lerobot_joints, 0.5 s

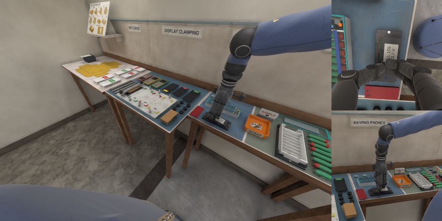R joints 122 16 -111 110 -68 25 9, 664 49 50, -1 0 -100, -100 10 1, 11, tips 0 -15 174, 15 5 172, -15 31 180. Torso joints 445. Camera 127 42 470, 64 41 -65, 53 -85 0
{"j1.pos": 122.0, "j2.pos": 15.6, "j3.pos": -111.5, "j4.pos": 109.8, "j5.pos": -67.8, "j6.pos": 25.2, "j7.pos": 8.9, "grip.pos": 7, "thumb_x.pos": 0.0, "thumb_y.pos": -15.1, "thumb_z.pos": 173.7, "index_x.pos": 15.2, "index_y.pos": 5.4, "index_z.pos": 171.9, "middle_x.pos": -15.2, "middle_y.pos": 30.6, "middle_z.pos": 180.1, "t1.pos": 445.2}

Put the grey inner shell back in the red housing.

{"j1.pos": 122.4, "j2.pos": 12.3, "j3.pos": -112.9, "j4.pos": 104.6, "j5.pos": -71.2, "j6.pos": 31.5, "j7.pos": 4.9, "grip.pos": 0, "thumb_x.pos": 0.0, "thumb_y.pos": 0.8, "thumb_z.pos": 165.7, "index_x.pos": 15.2, "index_y.pos": 5.3, "index_z.pos": 171.9, "middle_x.pos": -15.2, "middle_y.pos": 3.9, "middle_z.pos": 170.6, "t1.pos": 445.3}
